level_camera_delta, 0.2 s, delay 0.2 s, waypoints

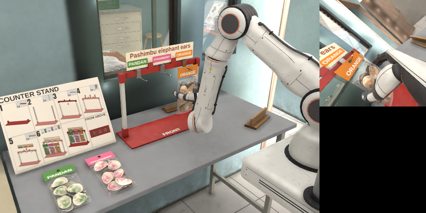R 129 547 1327, -53 3 85, 85 -1 53, 108, tips 21 1 176, 34 130 178, 9 130 178, -14 61 79, -31 59 72. Base. Camera 722, 0 43 90, 100 1 0

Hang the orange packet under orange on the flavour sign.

R500500500500500500502t500498500i500502500m500502500r500500500l501500501 B500500500
